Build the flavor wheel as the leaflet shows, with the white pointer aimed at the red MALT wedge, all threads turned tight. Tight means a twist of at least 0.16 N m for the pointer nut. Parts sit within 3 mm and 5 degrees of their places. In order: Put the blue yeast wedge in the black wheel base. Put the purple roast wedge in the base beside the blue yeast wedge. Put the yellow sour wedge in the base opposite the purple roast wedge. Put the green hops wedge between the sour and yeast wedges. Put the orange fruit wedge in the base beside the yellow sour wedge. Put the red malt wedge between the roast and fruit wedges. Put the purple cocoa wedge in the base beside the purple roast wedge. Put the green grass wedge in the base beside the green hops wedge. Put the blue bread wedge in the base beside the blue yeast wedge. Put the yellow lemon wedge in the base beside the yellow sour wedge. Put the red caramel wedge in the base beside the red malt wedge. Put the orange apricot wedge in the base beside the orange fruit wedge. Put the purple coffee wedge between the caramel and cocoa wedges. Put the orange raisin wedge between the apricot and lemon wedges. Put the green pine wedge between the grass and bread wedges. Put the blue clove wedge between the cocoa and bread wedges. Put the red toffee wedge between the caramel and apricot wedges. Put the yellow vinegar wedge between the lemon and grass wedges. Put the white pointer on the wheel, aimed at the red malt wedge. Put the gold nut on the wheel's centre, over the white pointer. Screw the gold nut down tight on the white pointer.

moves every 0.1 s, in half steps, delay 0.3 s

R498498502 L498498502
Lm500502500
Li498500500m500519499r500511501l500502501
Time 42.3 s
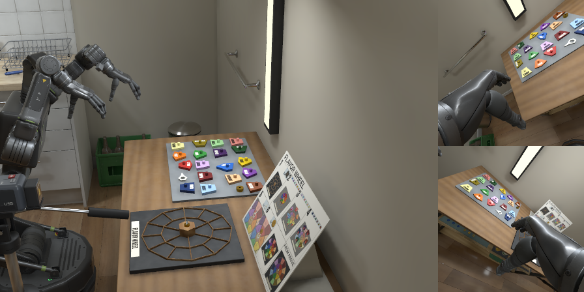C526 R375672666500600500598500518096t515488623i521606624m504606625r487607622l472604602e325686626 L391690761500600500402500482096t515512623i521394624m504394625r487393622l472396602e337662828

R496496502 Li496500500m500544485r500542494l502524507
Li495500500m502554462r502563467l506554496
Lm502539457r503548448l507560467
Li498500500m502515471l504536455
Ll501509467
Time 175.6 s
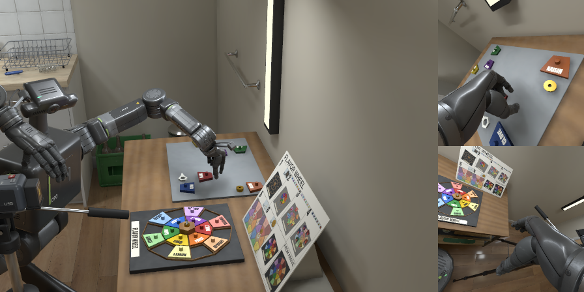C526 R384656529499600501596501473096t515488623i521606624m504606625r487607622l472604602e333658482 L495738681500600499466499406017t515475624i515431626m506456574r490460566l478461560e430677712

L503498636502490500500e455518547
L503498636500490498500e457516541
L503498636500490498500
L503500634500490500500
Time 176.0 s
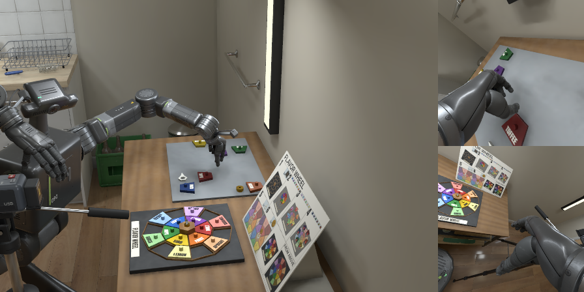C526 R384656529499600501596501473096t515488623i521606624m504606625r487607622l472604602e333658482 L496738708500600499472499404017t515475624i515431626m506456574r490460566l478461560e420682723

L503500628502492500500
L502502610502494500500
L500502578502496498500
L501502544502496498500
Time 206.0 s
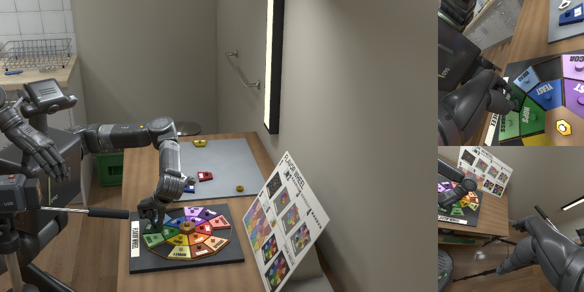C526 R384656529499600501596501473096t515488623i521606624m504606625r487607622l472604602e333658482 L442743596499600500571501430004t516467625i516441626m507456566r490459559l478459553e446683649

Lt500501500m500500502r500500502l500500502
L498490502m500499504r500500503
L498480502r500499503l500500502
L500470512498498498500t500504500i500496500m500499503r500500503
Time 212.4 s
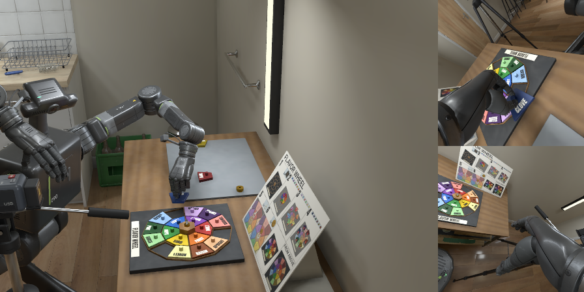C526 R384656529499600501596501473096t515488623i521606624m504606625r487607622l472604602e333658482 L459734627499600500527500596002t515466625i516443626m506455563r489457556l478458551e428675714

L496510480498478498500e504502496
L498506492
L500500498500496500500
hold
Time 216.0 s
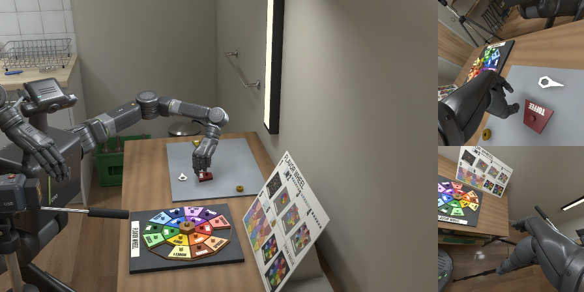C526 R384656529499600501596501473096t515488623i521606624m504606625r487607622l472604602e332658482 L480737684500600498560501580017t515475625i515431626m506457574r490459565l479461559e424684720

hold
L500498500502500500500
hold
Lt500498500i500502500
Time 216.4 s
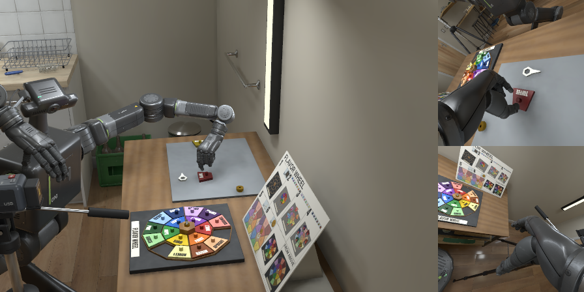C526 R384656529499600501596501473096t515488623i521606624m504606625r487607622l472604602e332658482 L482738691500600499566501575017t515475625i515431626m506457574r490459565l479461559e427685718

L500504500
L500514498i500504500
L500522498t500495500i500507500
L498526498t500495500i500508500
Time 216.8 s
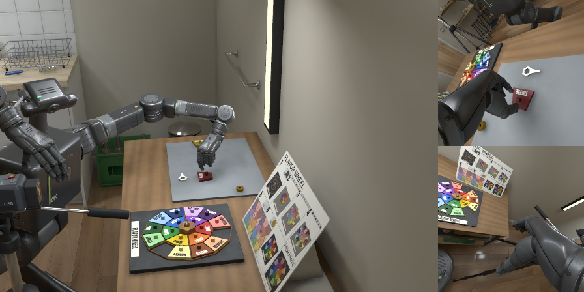C526 R384656529499600501596501473096t515488623i521606624m504606625r487607622l472604602e332658482 L482738691500600500566500575015t515474625i515432626m506457574r490459565l479461559e427685717

L498524500t500495500i501508500e504502498
L498520500t500495500i501508500
Lt500495500i501508499
L498504498t500498499i501505498
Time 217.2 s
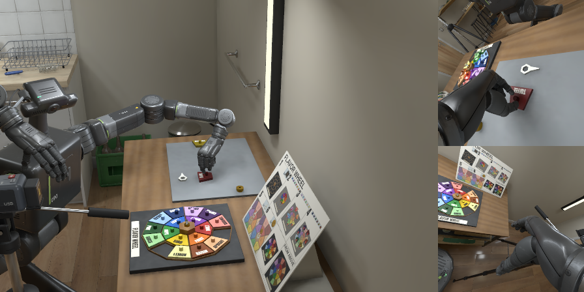C526 R384656529499600501596501473096t515488623i521606624m504606625r487607622l472604602e332658482 L482743691500600500566500575006t515469625i515440626m506457574r490459565l479461559e427686717

L498500500t500493498i501508497m500500499r500500499l500500499
Lt501488496i502512495m500500497r500500497l500500497
Lt501487496i502513496l501500497
Lm500500497r500500497
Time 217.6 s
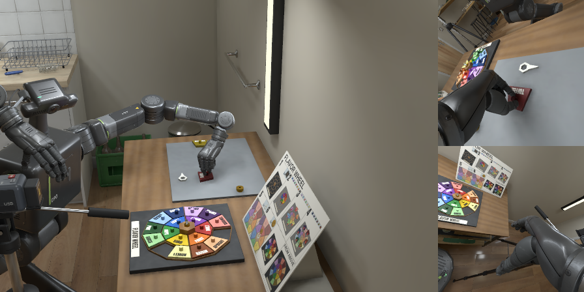C526 R384656529499600501596501473096t515488623i521606624m504606625r487607622l472604602e333658482 L482745691500600500566500575003t515468625i516444626m506457574r490459565l479461559e428686717

Lm500500497r500500497l501499498
L500494500i502512495m500500497l500500498
L500480500m500500497r500499497l500500498
L500464496500496500500m500500497l500500498
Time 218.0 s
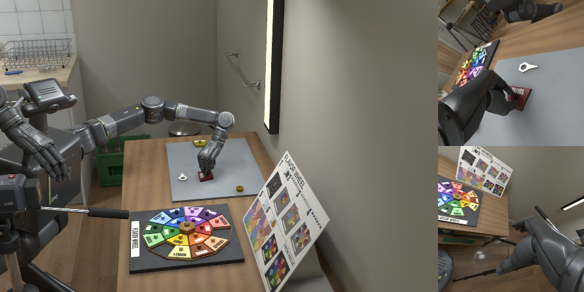C526 R384656529499600501596501473096t515488623i521606624m504606625r487607622l472604602e333658482 L482745691500600500566500575002t515467624i516445626m506457570r490459562l479460556e427686717

L500448486500490500500
L501444472500478500500m500500497r500499497l500499498
L505456450500460500500
L509476434500446500500
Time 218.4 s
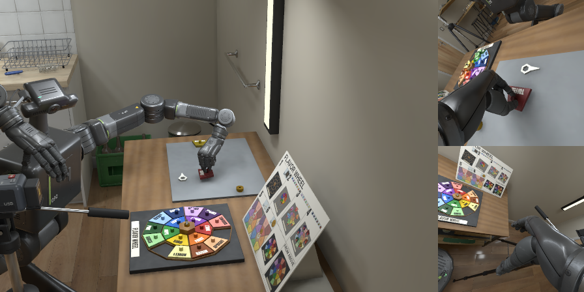C526 R384656529499600501596501473096t515488623i521606624m504606625r487607622l472604602e333658482 L483741691500600500565500576002t515467624i516445626m506456566r490459559l479460553e427685717

L510490422500436500500m500499498r500499499l500499499e476490523
L512496418500432500500e476490521
L512498418500432500500e478492518
L512498418500432498500e482494512
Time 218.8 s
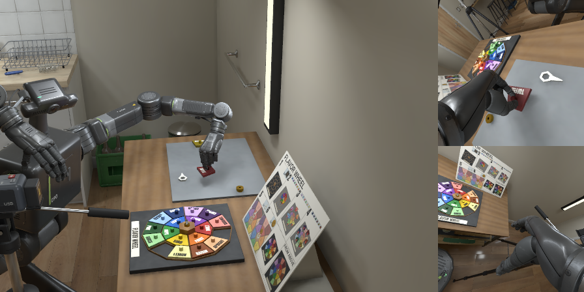C526 R384656529499600501596501473096t515488623i521606624m504606625r487607622l472604602e333658482 L484734679500600500536500593002t515467624i516445626m506456564r490458556l478459551e424683720

L512498418500432498500e484490510
L512498418498432498500e492482502
L512498418498432498500
L512498418500432498500e506476488
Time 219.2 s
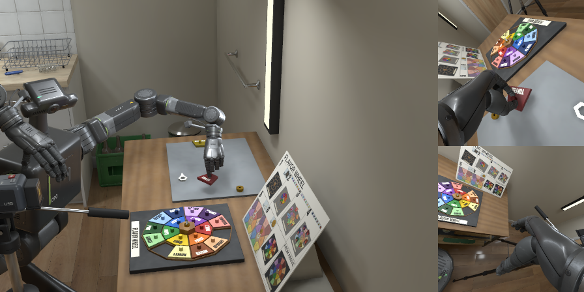C526 R384656529499600501596501473096t515488623i521606624m504606625r487607622l472604602e333658482 L487734663499600501490499600002t515467624i516445626m506455563r490457556l478458551e421681723

L512500418500432498500e518480478
L512498416500432498500e527478465
L512498418500432498500e533468453
L512498416500432498500e541466439
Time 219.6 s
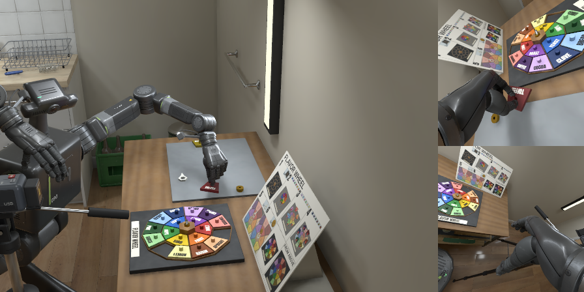C526 R384656529499600501596501473096t515488623i521606624m504606625r487607622l472604602e333658482 L489734647499600501447499585002t515467624i516445626m506455563r490457556l478458551e422676720

L514496416500432498500e544464427
L512498418500432498500e548462409
L512496418500430498500
L512498418500430498500
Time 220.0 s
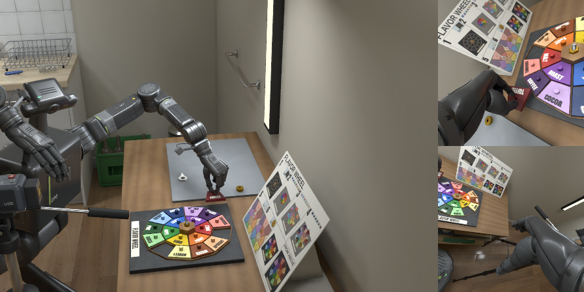C526 R384656529499600501596501473096t515488623i521606624m504606625r487607622l472604602e333658482 L492734633499600501418499558002t515467624i516445626m506455563r490457556l478458551e427672712

L512498418500430498500
L514498418500432498500e533482365
L512498420500432498500e525488357
L512500422500432500500t503488496e517502362
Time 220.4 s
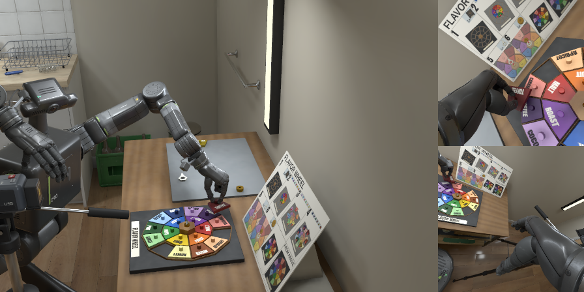C526 R384656529499600501596501473096t515488623i521606624m504606625r487607622l472604602e332658482 L494734616500600501401499516002t515467624i516445626m506455563r490457556l478458551e437665693

L510500424498434500500e515522362
Re498500500 L508506430500440500500e511544380
L507512450500456498500
L503514468500472498500
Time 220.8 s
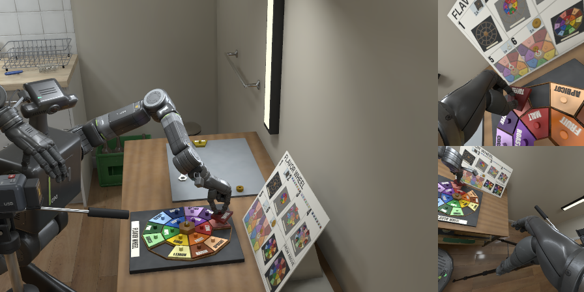C526 R384656529499600501596501473096t515488623i521606624m504606625r487607622l472604602e332658482 L497734598499600500407499464002t516467624i516445626m506455563r490457556l478458551e442664660

hold
L498502498500496500500
hold
hold
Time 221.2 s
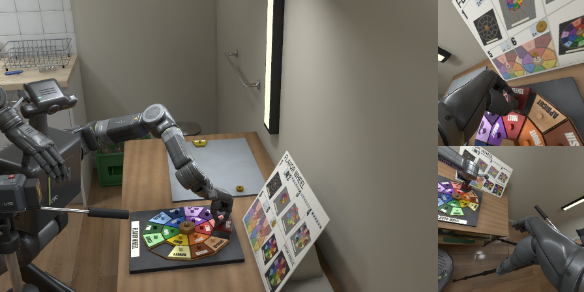C526 R384656529499600501596501473096t515488623i521606624m504606625r487607622l472604602e332658482 L498737591500600500416500445002t516467624i516445626m506455563r490457556l478458551e443670648

hold
Lt501488496
hold
L500496504
hold
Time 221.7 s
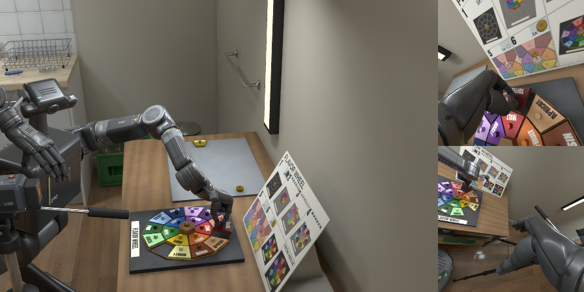C526 R384656529499600501596501473096t515488623i521606624m504606625r487607622l472604602e332658482 L498737590500600500417500444002t516467624i516445626m506455563r490457556l478458551e443671646

hold
hold
L494508502498506492500
L490518500498510486500e506508518
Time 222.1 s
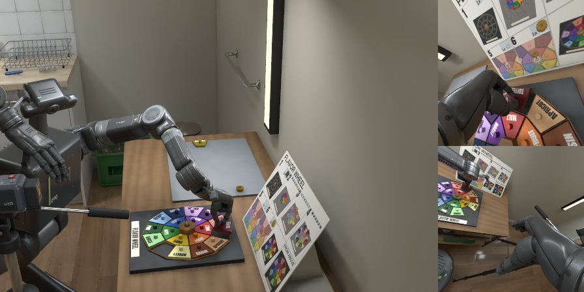C526 R384656529499600501596501473096t515488623i521606624m504606625r487607622l472604602e332658482 L498737591500600501417500445002t516467624i516445626m506455563r490457556l478458551e443671646

L490526500498508484500e508518520
L492526500498502486500e508522508
L490518502498500494500
L488508502500500502500t500491497i501509497
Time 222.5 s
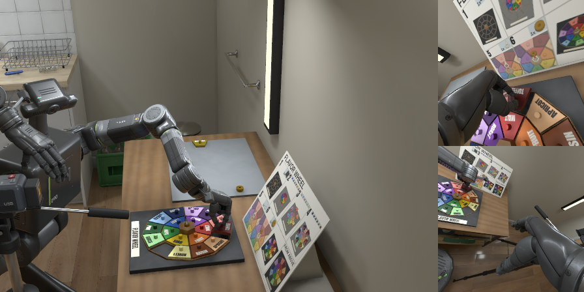C526 R384656529499600501596501473096t515488623i521606624m504606625r487607622l472604602e332658482 L498739590505600500415504448002t516467624i516445626m506455563r490457556l478458551e443671648

L494504502500500512500t500497499i500503499
L502508502500500518500t500501500i500499500
L504508502500500516500i500499500
Lt500502500i500499500
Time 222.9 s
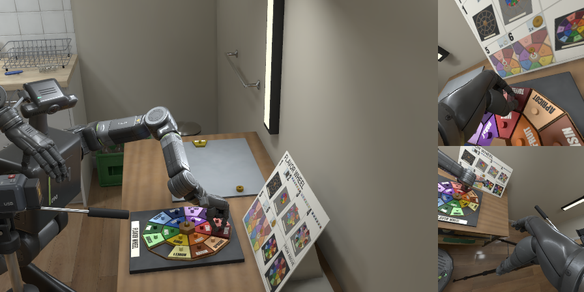C526 R384656529499600501596501473096t515488623i521606624m504606625r487607622l472604602e332658482 L496743590507600499415505448003t515467624i516444626m506455563r490457556l478458551e445674650

Lt500502500i500498500
Lt500504500i499496500
Lt500502500
L500494502t500499500i499496500
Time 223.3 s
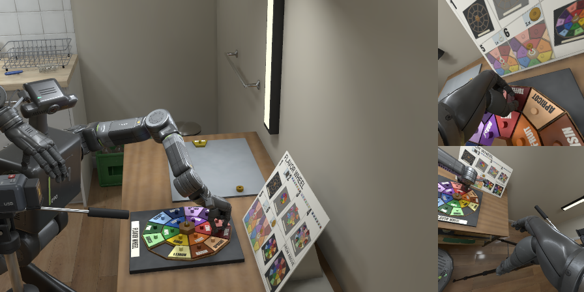C526 R384656529499600501596501473096t515488623i521606624m504606625r487607622l472604602e332658482 L497744590500600499414500448006t515470624i516443626m506455563r490457556l478458551e445676649

L500482502t500497500
L498470508502498500500t500501500i499492499m500500502r500501502l500501501
L497462526502494500500t500505500i500492500m500501507r500503503l500500503
L491466554500484500500i500494500m500501505r500502506l500501504
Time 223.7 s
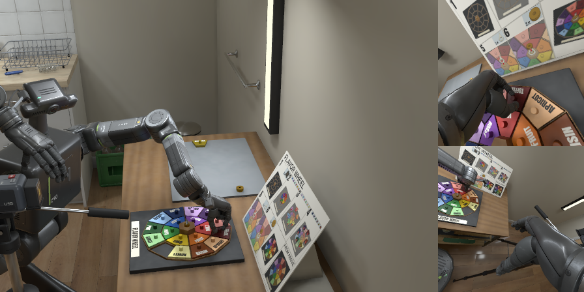C526 R384656529499600501596501473096t515488623i521606624m504606625r487607622l472604602e332658482 L497743590500600499414500448009t515471624i515439626m507455563r490457556l478458551e445676649

L486478592498474500500m500502505r500501504l501503504e501478566
L481490622500464500500m500501504l501502505e498478586
L479498642500460500500r500500502e496484596
L479498644500458500500m500500502r500500502e492490598
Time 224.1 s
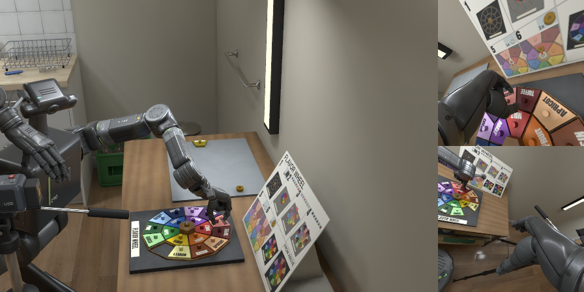C526 R384656529499600501596501473096t515488623i521606624m504606625r487607622l472604602e332658482 L495737599500600500420500440016t515475624i515431625m507457569r490460561l478460555e445671656

L479498646500458500500m500500502r500500502l500500501e484494600
L477498649502456502500m500499502r500500502e478496600
L477500651502456502500r500500502e474502599
L479498646500456502500r500500502l501500501e468506599
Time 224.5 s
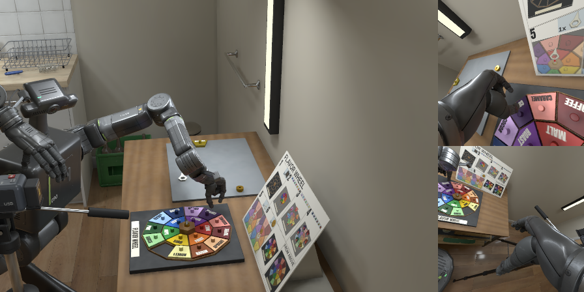C526 R384656529499600501596501473096t515488623i521606624m504606625r487607622l472604602e332658482 L492737627501600499439500421016t515475624i515431625m507458572r490460564l478461559e443669676

L479498648500456500500m500499501e462506597
L477498647500458500500e458508591
L477500649502456500500e454512587
L477498647502456502500e452520583
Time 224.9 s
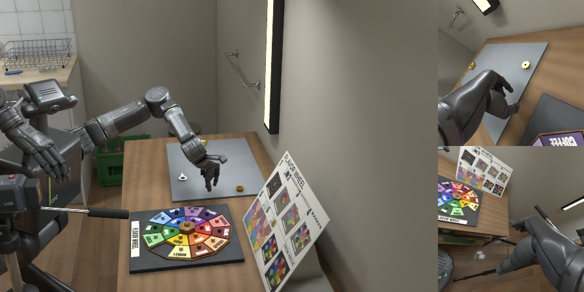C526 R384656529499600501596501473096t515488623i521606624m504606625r487607622l472604602e333658482 L489737652500600499462499408017t515475624i515431625m507457574r490460566l479461560e439669691

L477498645502458502500e450522577
L479498644500458500500e448520571
L479498644500458500500
L477498647502456500500
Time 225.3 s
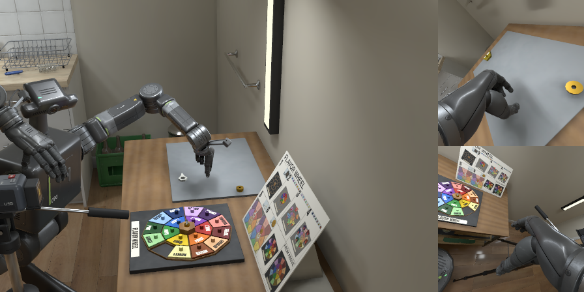C526 R384656529499600501596501473096t515488623i521606624m504606625r487607622l472604602e332658482 L484737681500600500490500401017t515475624i515431625m507456574r490460566l479461560e430672709

L477498647502456500500
L479498642502458500500
L479498642500458500500e465518531
L479498642502458500500
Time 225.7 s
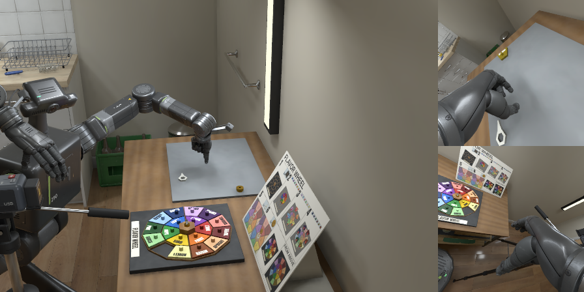C526 R384656529499600501596501473096t515488623i521606624m504606625r487607622l472604602e332658482 L480737713500600500523500403017t515475624i515431625m507456574r490460566l479461560e417678725

L479498644502456500500
L479498640502458500500
L479500638502460500500
L483500620502464500500
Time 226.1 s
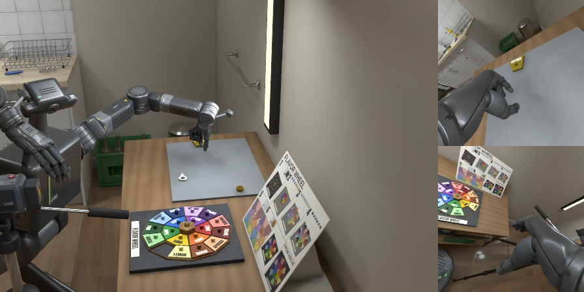C526 R384656529499600501596501473096t515488623i521606624m504606625r487607622l472604602e332658482 L477737738500600499546499411017t515475624i515431625m507456574r490460566l479461560e412681729

L488502590502472500500
L495500552502484498500
L498500522
hold
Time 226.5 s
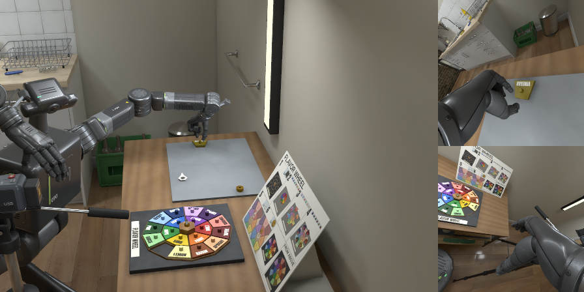C526 R384656530499600501596501473096t515488623i521606624m504606625r487607622l472604602e332658482 L473738764500600499568499427017t515475624i515431625m507456574r490460566l479461560e413683730

L500496498502500500500
hold
Lt500499500i500502500
L500506498t500498500i500503500
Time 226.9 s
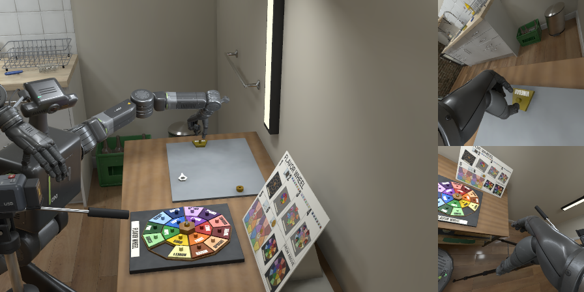C526 R384656529499600501596501473096t515488623i521606624m504606625r487607622l472604602e332658482 L472738769500600499571499430017t515475624i515431625m507456574r490460566l479461560e415684728

L500516496t499500500i500501500
L498524496t500496500i500505500
L498526496502498502500i500505500
L498522498t500496500i500505500
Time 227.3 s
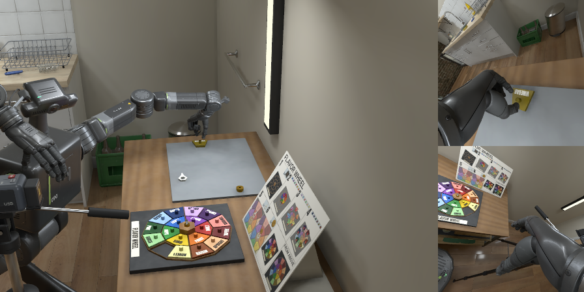C526 R384656529499600501596501473096t515488623i521606624m504606625r487607622l472604602e332658482 L473739769500600500572500430015t515474624i515433625m507456574r490460566l479461560e415684728

L500518498500500500500t500496500i501505500
Li501505500
Lt500497500i501505500
L500498498t500496500i500505500
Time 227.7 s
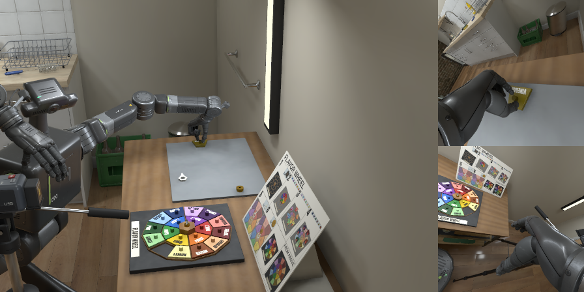C526 R384656529499600501596501473096t515488623i521606624m504606625r487607622l472604602e332658482 L472744769499600501572501431007t515470624i516439626m507456574r490460566l479461560e416686727

Li500501500
Lt500497499i500504498l500500499
Lt500494498i501509497m500500497r500500498l500500498
Lt501490496i502513495r500500497l500500497
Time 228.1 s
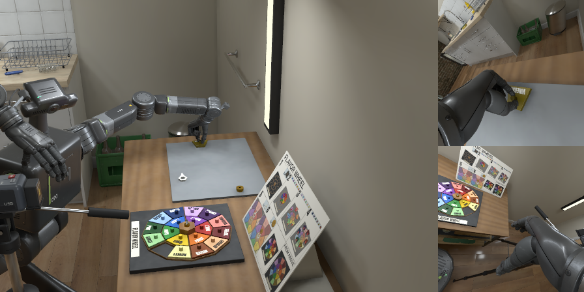C526 R384656529499600501596501473096t515488623i521606624m504606625r487607622l472604602e332658482 L472745769500600500572500430003t515467625i516442626m507456574r490460566l479461560e416687728

Lt501490497i502511496m500500497r500500497l501500497
Lt501489497i502511496m500500497r500500497
L498496496m500500497r500500497l501499497
Lm500500497r500500497
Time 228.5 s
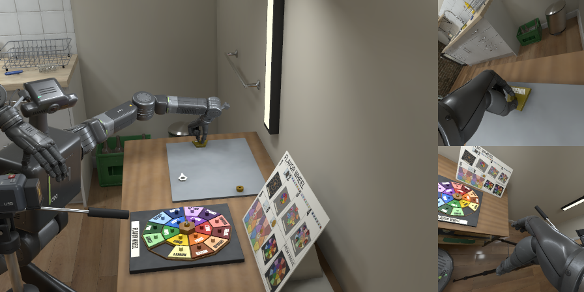C526 R384656529499600501596501473096t515488623i521606624m504606625r487607622l472604602e332658482 L472745769500600500572500430002t515467624i516444625m507456572r490460564l479461557e416687728

hold
Lm500500497r500499497l500500498
hold
Lm500500497l500499498
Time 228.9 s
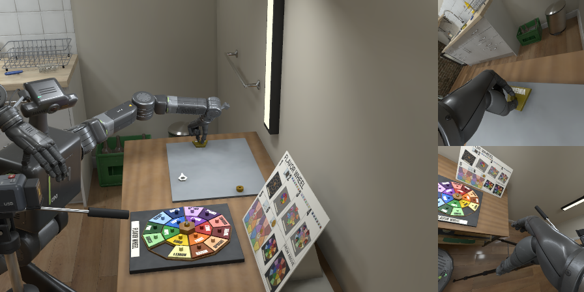C526 R384656529499600501596501473096t515488623i521606624m504606625r487607622l472604602e332658482 L472745768500600500572500430002t515467624i516444625m507456568r490460560l479460554e416687728

L500490498m500500497r499499498
L500476498
L498456490500504500500m500499498r499499499l499499499
L495436476500512500500
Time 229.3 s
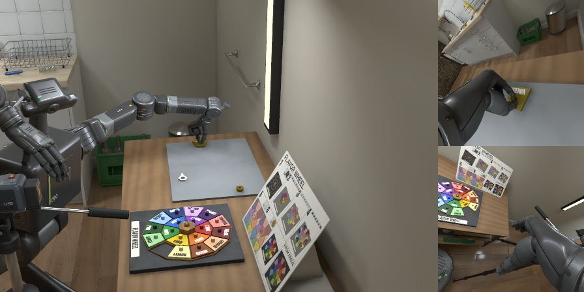C526 R384656529499600501596501473096t515488623i521606624m504606625r487607622l472604602e332658482 L472745768500600500572500430002t515467624i516444625m507456565r491459558l479459552e416687728

L495428454500524500500
L492434426500540500500r500499499
L490446402500552500500
L488468386500562500500e449510529
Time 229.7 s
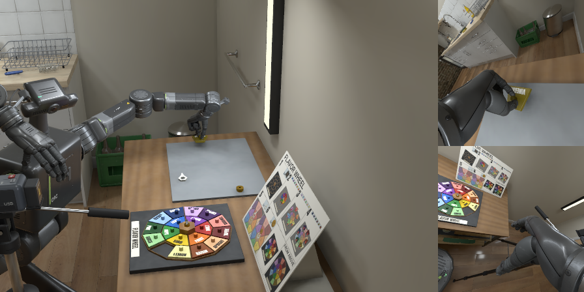C526 R384656529499600501596501473096t515488623i521606624m504606625r487607622l472604602e332658482 L472736765500600500568500427002t515467624i516444625m507455562r490458556l478458551e414685729

Re504502500 L487486378500568500500e458510523
L487498372500570500500e468512517
L487502370498570502500e484522512
L489498370498572502500
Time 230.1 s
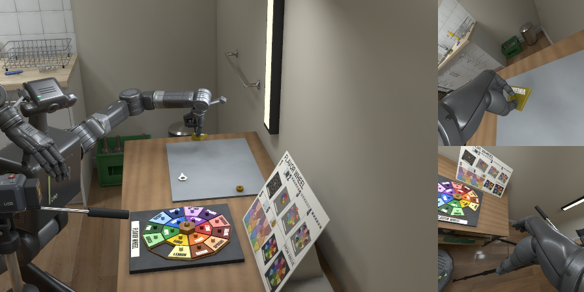C526 R384656529499600501596501473096t515488623i521606624m504606625r487607622l472604602e332658482 L470727746500600501537501407002t515467624i516444625m507455562r490457556l478458551e404685735

L487500372498572502500
L487500372498572502500
L487500370498572502500
L489502372498570502500
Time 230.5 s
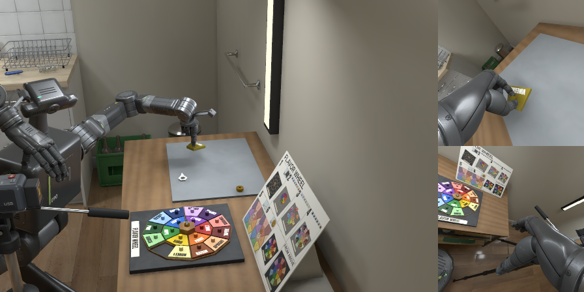C526 R384656529499600501596501473096t515488623i521606624m504606625r487607622l472604602e333658482 L468727722500600501490501401002t515467624i516444625m507455562r490457556l478458551e399688738

L489502370498572502500
L489502370498572502500
L487500370498572502500e532466477
L487500370498572502500e535460471
